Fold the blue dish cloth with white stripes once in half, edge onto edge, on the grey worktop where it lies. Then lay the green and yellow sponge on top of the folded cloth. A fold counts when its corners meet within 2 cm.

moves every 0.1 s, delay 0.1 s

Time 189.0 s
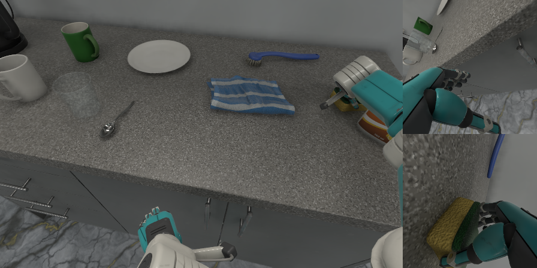C550 R598587353565576502497500600055t510495582i514560582m503560582r491558580l482556572e573547282 L491591269500600500542500409063t510508581i514431582m503430583r492430580l481431568e467585221

R498495498
R493486498t500506501
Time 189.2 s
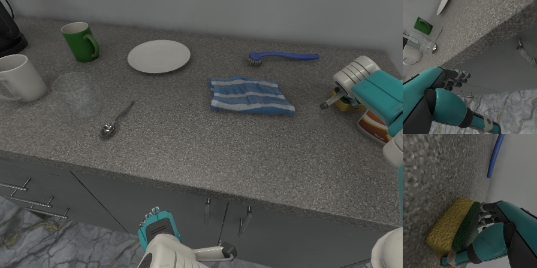C550 R598587353565576502497500600054t510495582i514559582m503559582r492556580l482555572e573547282 L491591269500600500542500409063t510508581i514431582m503430583r492430580l481431568e467585221

R486477498i500495500m500499500l500499500
R478472499m500499500r500497500
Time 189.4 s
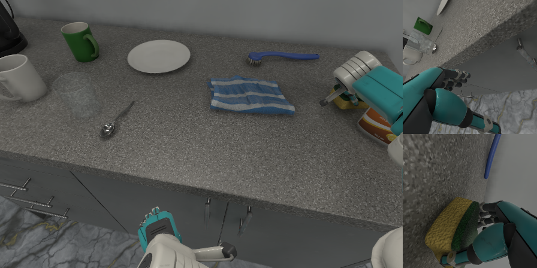C550 R596585353564576502497500600054t510495582i514559582m503559582r492556580l482555572e573546282 L491591269500600500542500409063t510508581i514431582m503430583r492430580l481431568e467585221

R475473499
R477478499m500499500r500497500
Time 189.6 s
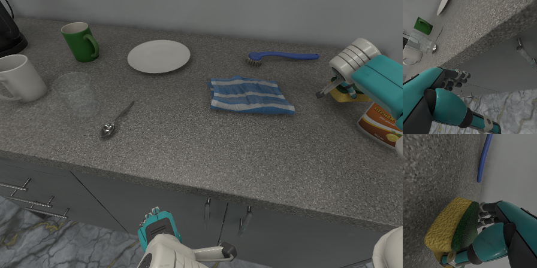C550 R591577354565576502497500600053t510496582i514558582m503558582r492555580l482554572e574544282 L491591269500600500542500409063t510508581i514431582m503430583r492430580l481431568e467585221

R483485499r500497500
R491492499t499504501i500497500
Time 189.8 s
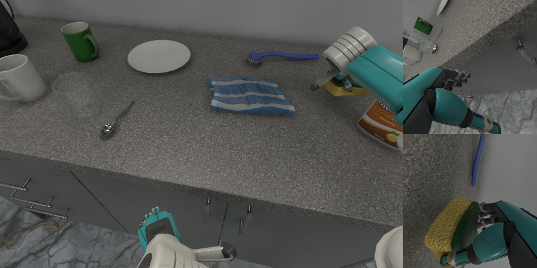C550 R586573354565576502497500600052t511496582i514558582m503558582r492555580l482554572e575543282 L491591269500600500542500409063t510508581i514431582m503430583r492430580l481431568e467585221

hold
hold
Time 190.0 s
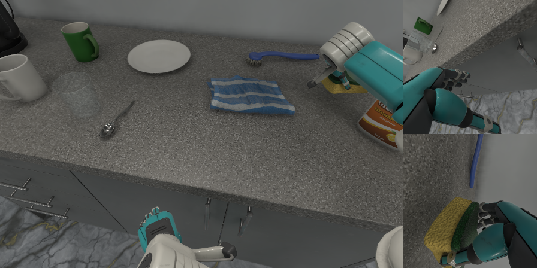C550 R585572354565576502497500600053t510495582i514558582m503558582r492555580l482554572e574543282 L491591269500600500542500409063t510508581i514431582m503430583r492430580l481431568e467585221

Rt500506501i500496500
R495499498t500507501
R483499499
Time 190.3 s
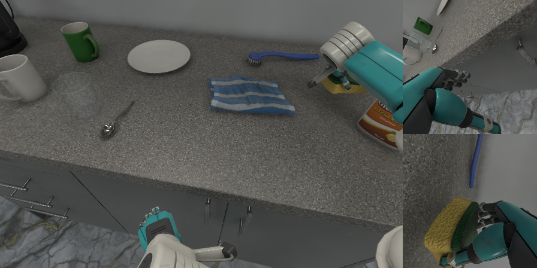C550 R585572354565576502497500600053t510495582i514558582m503558582r492555580l482554572e574543282 L491591269500600500542500409063t510508581i514431582m503430583r492430580l481431568e467585221

R470499501
R459500502t499504501r500497500l500499500e484505511
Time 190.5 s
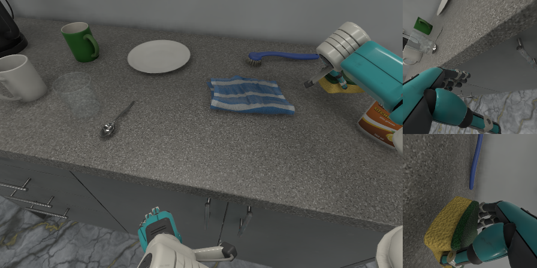C550 R582572354565576502497500600052t511496582i514558582m503558582r492555580l482554572e573543283 L491591269500600500542500409063t510508581i514431582m503430583r492430580l481431568e467585221

R452500502i500497500
R449499502
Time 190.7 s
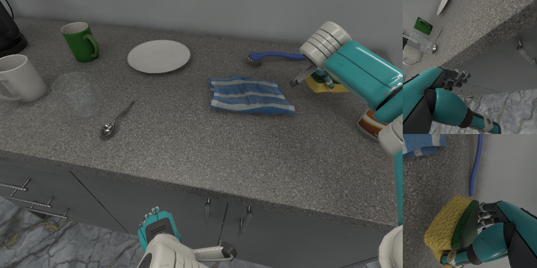C550 R576572355565576502497500600052t511496582i514558582m503558582r492555580l482554572e570545285 L491591269500600500542500409063t510508581i514431582m503430583r492430580l481431568e467585221

R449500502
R449500502t499506501i500496500
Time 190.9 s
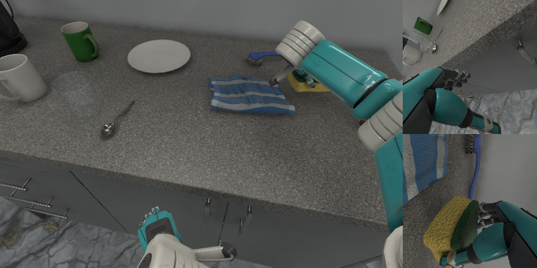C550 R563572356565576502497499600053t510495582i514558582m503558582r491554580l482553572e565546288 L491590269500600500542500409063t510508581i514431582m503430583r492430580l481431568e467585221

R450500503t500507501
R452500503m500499500
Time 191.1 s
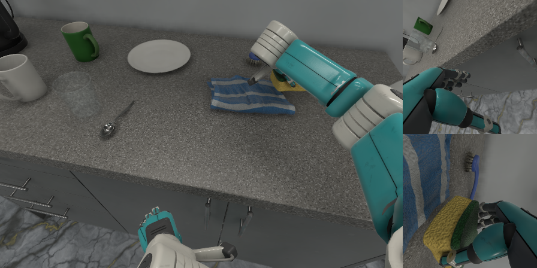C550 R552573356565576502497500600053t510495582i514558582m503558582r491554580l482553572e558547291 L491590269500600500542500409063t510508581i514431582m503430583r492430580l481431568e467585221

R457501502
R466504500t499504500
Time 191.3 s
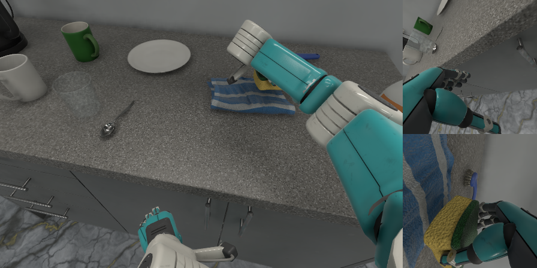C550 R542573357565576502497500600052t511496582i514558582m503558582r491554580l482553572e550548294 L491590269500600500542500409063t510508581i514431582m503430583r492430580l481431568e467585221

R477509499i500497500
R485513499
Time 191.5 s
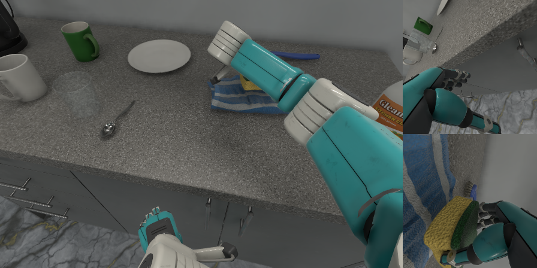C550 R536573358565576502497500600051t511496582i514558582m503557582r491554580l482553572e544548295 L491590269500600500542500409063t510508581i514431582m503430583r492430580l481431568e468585221

R491516499r500497500l500499500
R495518498
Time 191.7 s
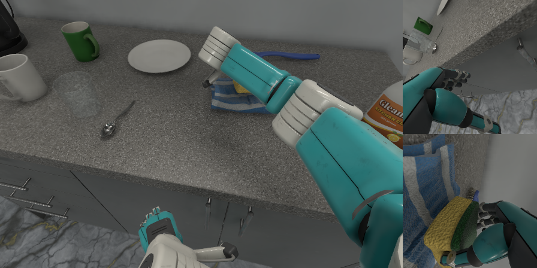C550 R532576358565576502497499600052t511496582i514558582m503557582r491554581l482553572e540549295 L492590269500600500542500409063t510508581i514431582m503430583r492430580l481431568e468585221

R498515498
R499507498
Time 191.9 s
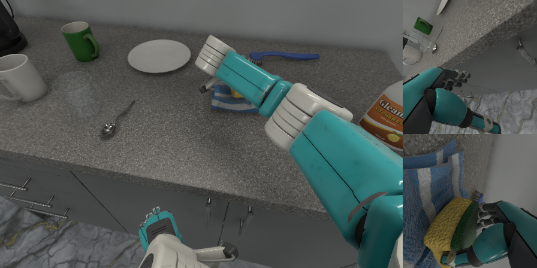C550 R530581358565576502497500600051t511496582i514558582m503557582r491554581l482552572e538550295 L492590269500600500542500409063t510508581i514431582m503430583r492430580l481431568e468585221

hold
hold
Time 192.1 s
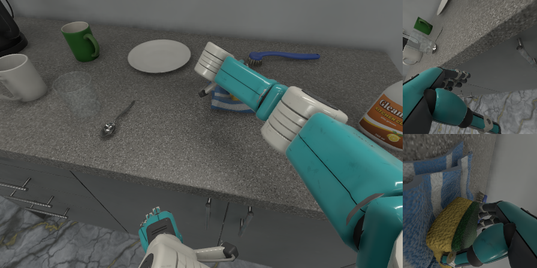C550 R530583358565576502497500600051t511496582i514558582m503557582r491554581l482552572e537550294 L492590269500600500542500409063t510508581i514431582m503430583r492430580l481431568e468585221

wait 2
R501499497
hold
